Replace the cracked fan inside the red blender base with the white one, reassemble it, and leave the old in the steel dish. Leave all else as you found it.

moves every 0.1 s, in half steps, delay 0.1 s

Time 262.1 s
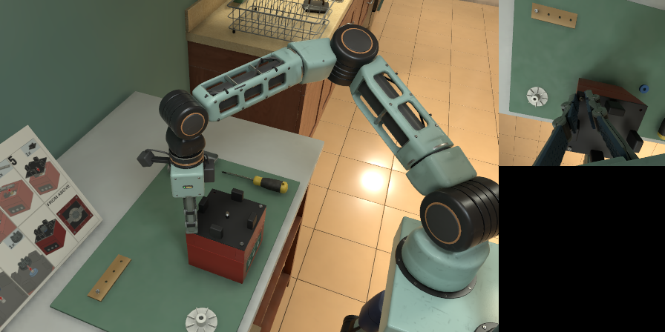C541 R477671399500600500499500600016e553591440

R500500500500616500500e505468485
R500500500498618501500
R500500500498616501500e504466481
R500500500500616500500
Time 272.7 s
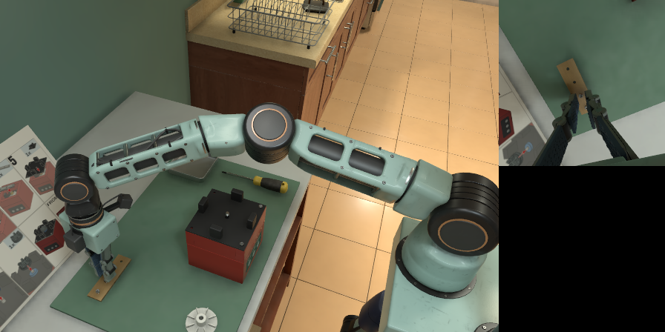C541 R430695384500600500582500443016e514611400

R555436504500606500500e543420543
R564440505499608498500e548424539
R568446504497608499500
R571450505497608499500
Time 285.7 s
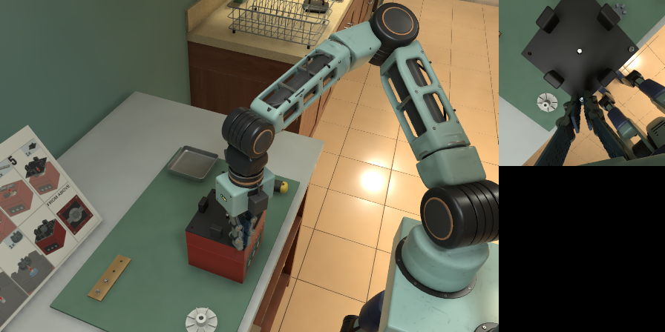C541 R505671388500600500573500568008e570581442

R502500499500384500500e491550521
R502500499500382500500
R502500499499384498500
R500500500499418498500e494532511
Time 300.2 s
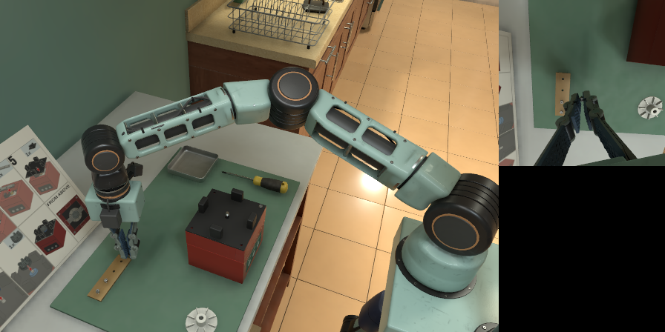C541 R441688390502600499599498489008e523605415

R462548502501526504500
R483528500
R494518500
hold
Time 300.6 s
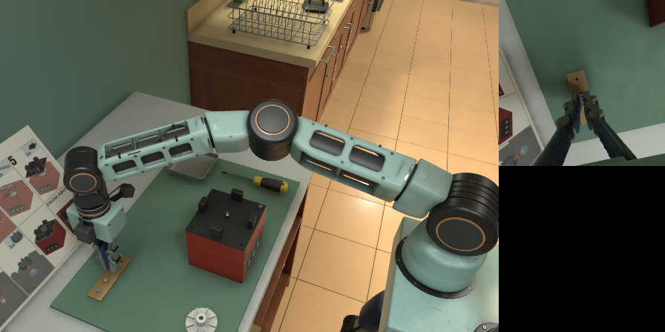C541 R431698390500600500593500464008e516614406

hold
hold
hold
R501504504
R504508505
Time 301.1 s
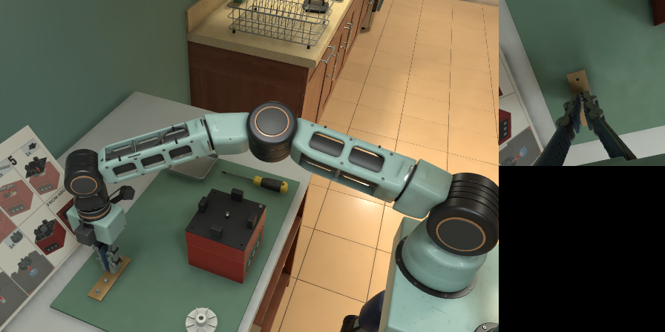C541 R431700390500600500593500464008e516615406

R504508505
R501506502
R500506500
R500508500
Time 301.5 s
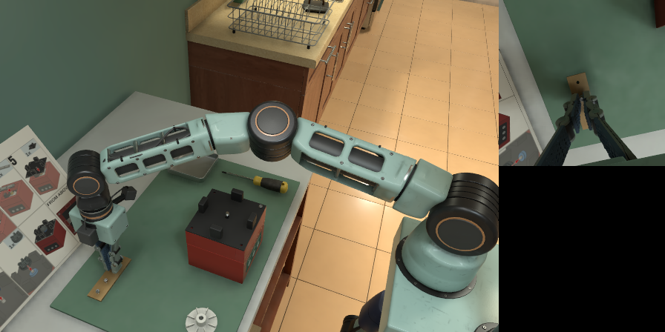C541 R431701391500600500593500464008e516615407

R500508500
R500508500
R500506500
R500506500
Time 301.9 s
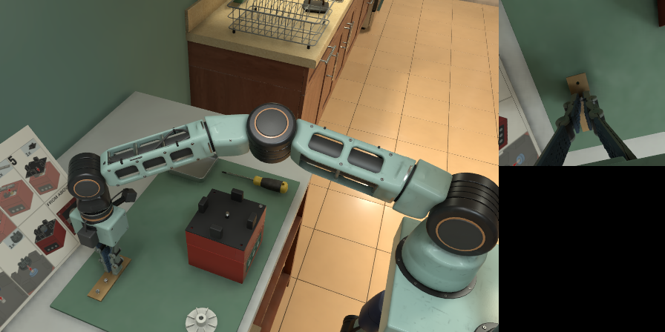C541 R431703391500600500593500464008e516616406

hold
R500500500
hold
hold
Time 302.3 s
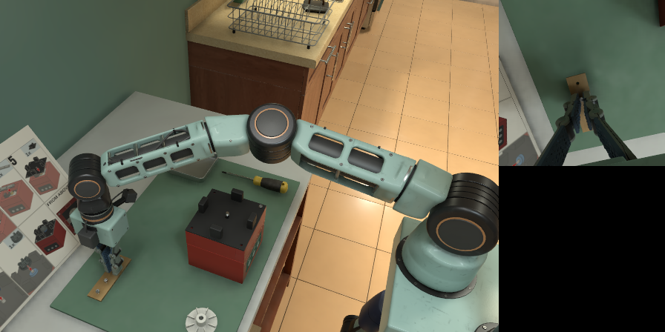C541 R431703391500600500593500464008e516616406

hold
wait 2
R500500500500500500510
R500500500500500500508
hold
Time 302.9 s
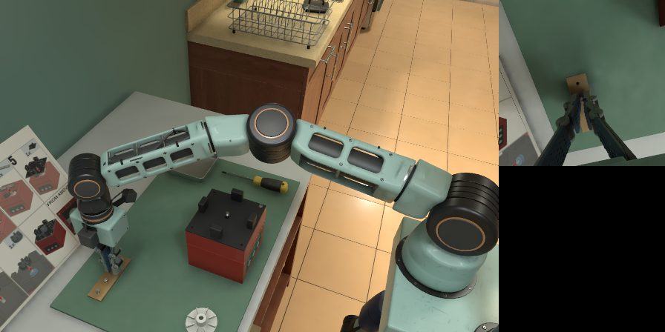C541 R431703391500600500593500464008e516616406

hold
hold
hold
R502472499500520500500
R504440500500546500500
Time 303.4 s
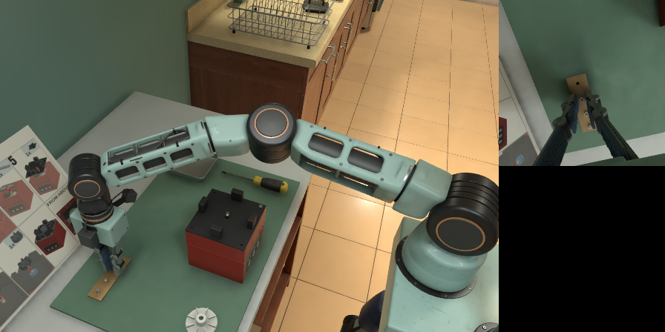C541 R431702391500600500593500462016e516616406

R515416505500574500500
R530408510499598498500e525430520
R544408515499610498500e538424532
R556414517499612498500e550420534
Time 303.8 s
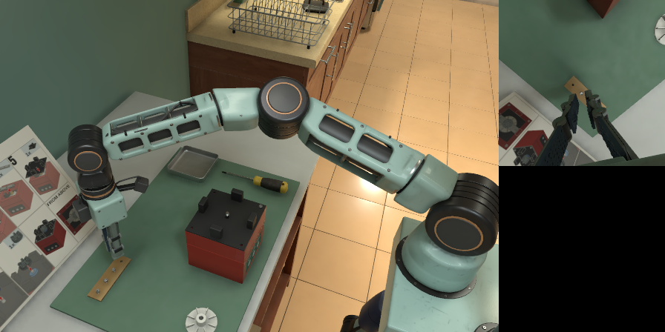C541 R436684393499600500554501416016e520603409

R567422519499612498500e558414533
R575430522499612498500e567412530
R583440526497610499500e574412525
R587450526497610499500e579416514
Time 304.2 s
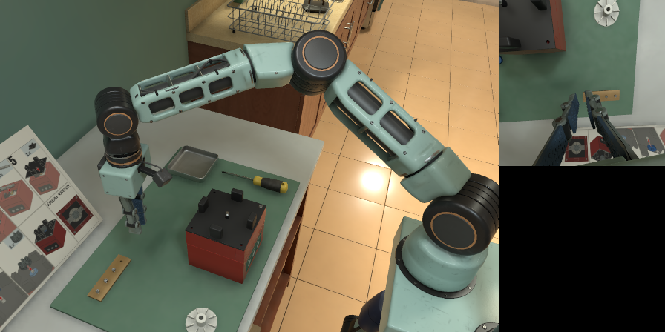C541 R451668397499600501473500404016e533584417

R590456527499612498500e583416504
R592462526499610496500e583418493
R595468529497610497500e587420481
R598474531497612499500e589424470
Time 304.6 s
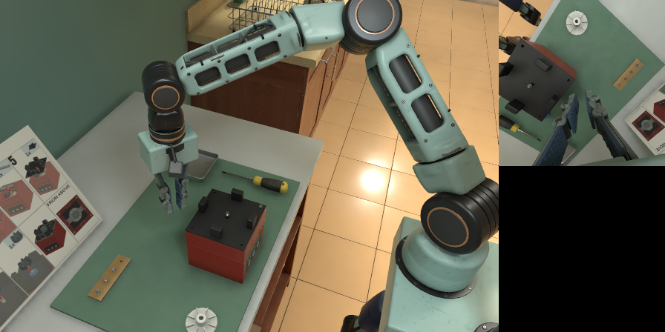C541 R471658403499600500410500456016e552565418

R600482530499612498500e585428458
R599488528499610498500e576436447
R598498531499610498500e569444441
R598510531499610498500e560454438
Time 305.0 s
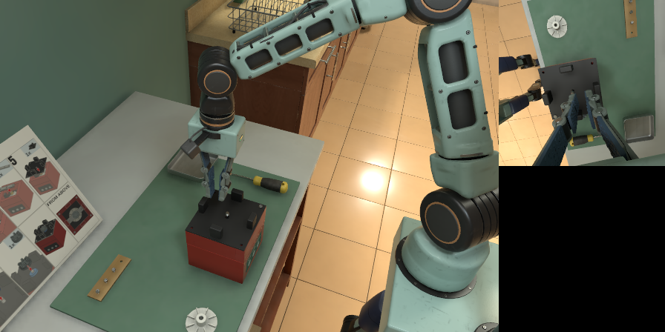C541 R493655409499600500408499539016e571549409

R593526528499610498500e545468444
R585540525499604498500
R560548517499570498500
R532546511499532498500
